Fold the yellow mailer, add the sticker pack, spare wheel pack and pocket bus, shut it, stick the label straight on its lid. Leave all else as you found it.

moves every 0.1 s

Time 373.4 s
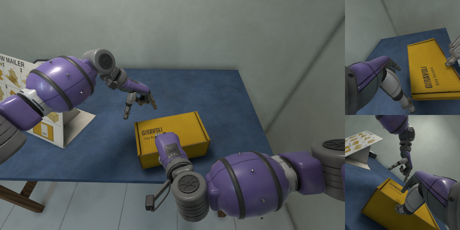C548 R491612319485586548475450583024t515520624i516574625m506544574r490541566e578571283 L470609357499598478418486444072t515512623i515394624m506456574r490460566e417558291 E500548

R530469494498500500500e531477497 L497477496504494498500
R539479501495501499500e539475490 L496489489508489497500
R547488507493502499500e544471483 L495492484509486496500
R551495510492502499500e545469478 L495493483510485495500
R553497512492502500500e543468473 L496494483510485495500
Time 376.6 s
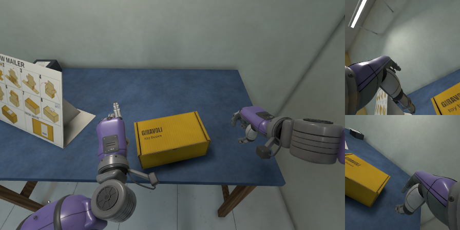C548 R549603327490597523481475595025t515520624i515574626m506544574r490541566e619537254 L460593328480557579514582444072t515512623i515394624m506456574r490460566e408593238 E500548

B500505500
B499506500
B499508500
B500510500
B500511500
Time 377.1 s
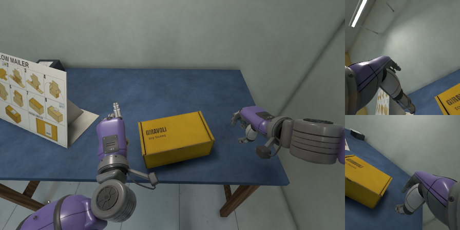C548 R549602327490597523481475595025t515520624i515574626m506544574r490541566e619537254 L460593328480557579514582444072t515512623i515394624m506456574r490460566e408593238 E500548

B499513499
B499514499
B499515500
B499517500
B499519499
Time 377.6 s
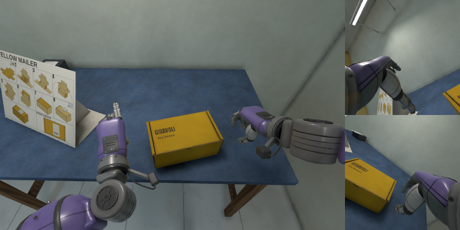C548 R549603327490597523481475595025t515520624i515574626m506544574r490541566e620537254 L460593328480557579514582444072t515512623i515394624m506456574r490460566e409593238 E500548

B499521499
B499522500
B499523500
B498524499
B498525499
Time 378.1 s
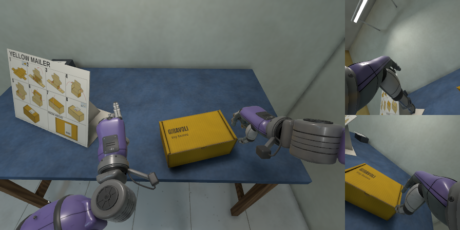C548 R549603327490597523481476595025t515520624i515574626m506544574r490541566e620537254 L460594328480557579514582444072t515512623i515394624m506456574r490460566e409593238 E500548

B499527499
B499529499
B498530499
B498530500
B498531500
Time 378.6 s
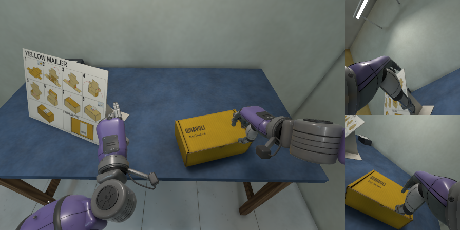C548 R549602327490597523481475595025t515520624i515574626m506544574r490541566e621537254 L460593328480557579514582444072t515512623i515394624m506456574r490460566e410593238 E500548

B498532499
B498533499
B498534499
L500500500 B498535499
B498535499
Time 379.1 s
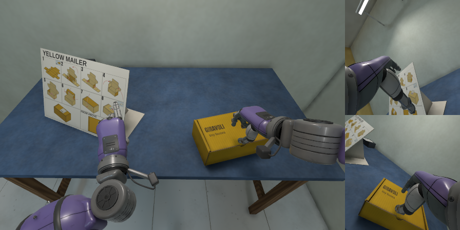C548 R549602327490597523481475595025t515520624i515574626m506544574r490541566e621537254 L460593328480557579514582444072t515512623i515394624m506456574r490460566e410593238 E500548

B498537499
B498538499
B498539499
R500500500 B498539499
B498539499
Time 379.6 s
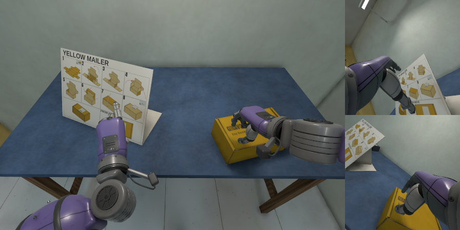C548 R549602327490597523481475595025t515520624i515574626m506544574r490541566e621537254 L460594328480557579514582444072t515512623i515394624m506456574r490460566e410593238 E500548

B498539499
B498540499
B497540499
B497541499
B498541499
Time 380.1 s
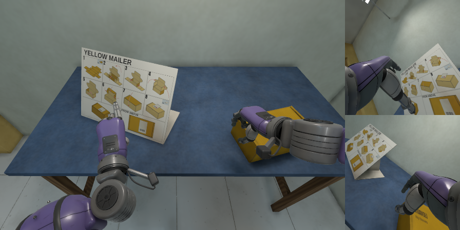C548 R549602327490597523481475595025t515520624i515574626m506544574r490541566e621537254 L460593328480557579514582444072t515512623i515394624m506456574r490460566e410593238 E500548

B498540499
B498540499
B498541499
B498542499
B497541499
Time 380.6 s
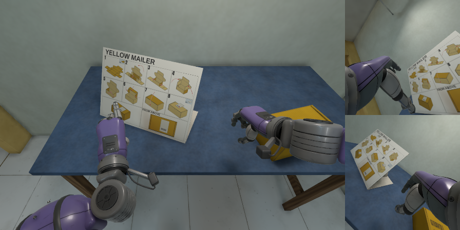C548 R549602327490597523481476595025t515520624i515574626m506544574r490541566e621537254 L460594328480557579514582444072t515512623i515394624m506456574r490460566e410593238 E500548

B497540499
B498539499
B498539499
B498539499
B498538499
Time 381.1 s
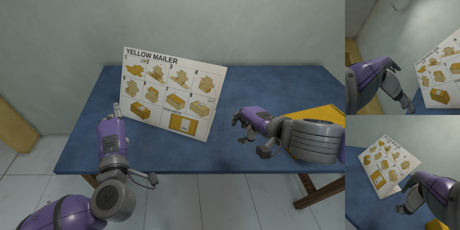C548 R549603327490597523481476595025t515520624i515574626m506544574r490541566e621537254 L460594328480557579514582444072t515512623i515394624m506456574r490460566e410593238 E500548

B498539499
B498538499
B498537499
B498536499
B498536499
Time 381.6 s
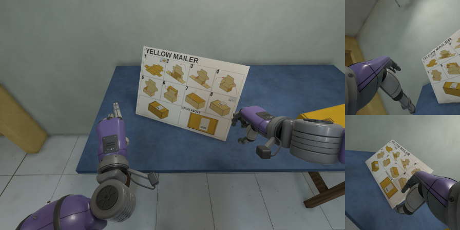C548 R549603327490597523481476595025t515520624i515574626m506544574r490541566e621537254 L460594328480557579514582444072t515512623i515394624m506456574r490460566e410593238 E500548

B498535499
B498534499
B498533499
B498532499
B498531499
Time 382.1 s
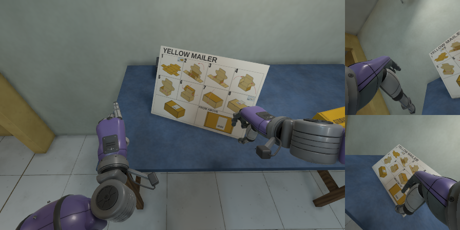C548 R549603327490597523481476595025t515520624i515574626m506544574r490541566e621537254 L460594328480557579514582444072t515512623i515394624m506456574r490460566e410593238 E500548

B498530499
B498529499
B499527500
B499525500
B499525499
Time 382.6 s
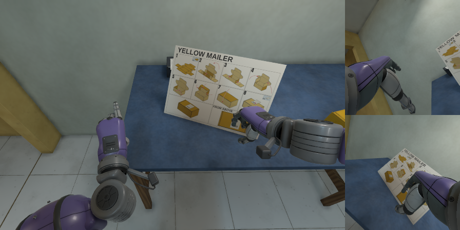C548 R549603327490597523481476595025t515520624i515574626m506544574r490541566e620537254 L460594328480557579514582444072t515512623i515394624m506456574r490460566e409593238 E500548

B498524499
B498522499
B499521500
B499520500
B499518500
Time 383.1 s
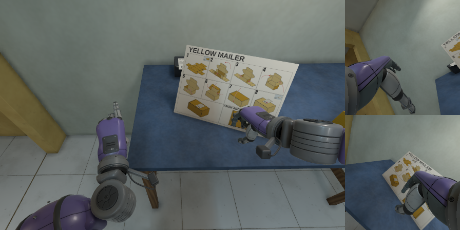C548 R549603327490597523481476595025t515520624i515574626m506544574r490541566e620537254 L460594328480557579514582444072t515512623i515394624m506456574r490460566e409593238 E500548

B499516499
B499515499
B499514499
B500512500
B500510500
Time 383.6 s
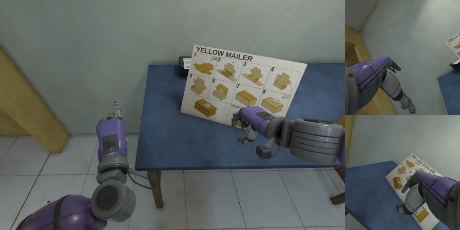C548 R549602327490597523481475595025t515520624i515574626m506544574r490541566e620537254 L460594328480557579514582444072t515512623i515394624m506456574r490460566e409593238 E500548

B499509500
B499507500
B500505500
B500504500
B500503500
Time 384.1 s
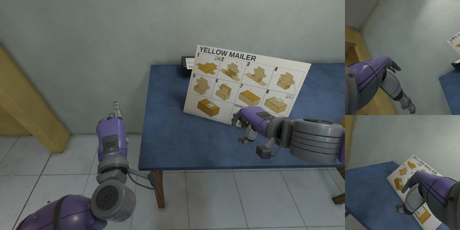C548 R549603327490597523481476595025t515520624i515574626m506544574r490541566e619537254 L460594328480557579514582444072t515512623i515394624m506456574r490460566e408593238 E500548

hold
B500502498
B500505496
B501508494
B501511492
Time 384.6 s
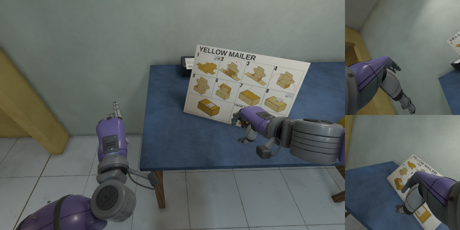C548 R549603327490597523481475595025t515520624i515574626m506544574r490541566e619537254 L460593328480557579514582444072t515512623i515394624m506456574r490460566e408593237 E500548

B502515489
B502518486
B502520484
B503523483
B503526481
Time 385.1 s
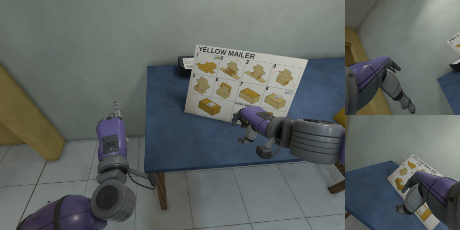C548 R549603327490597523481475595025t515520624i515574626m506544574r490541566e620537255 L460593328480557579514582444072t515512623i515394624m506456574r490460566e409593237 E500548

B503528479
B504530477
B504532476
B504534474
B505536472
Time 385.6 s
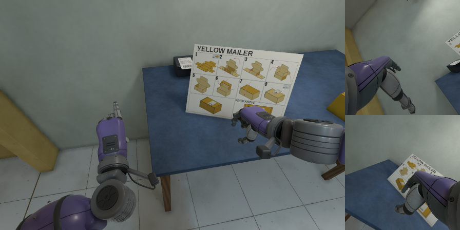C548 R549603327490597523481475595025t515520624i515574626m506544574r490541566e620537255 L460593328480557579514582444072t515512623i515394624m506456574r490460566e410593237 E500548

B505537472
B505537471
B505537471
B505538471
B505538471
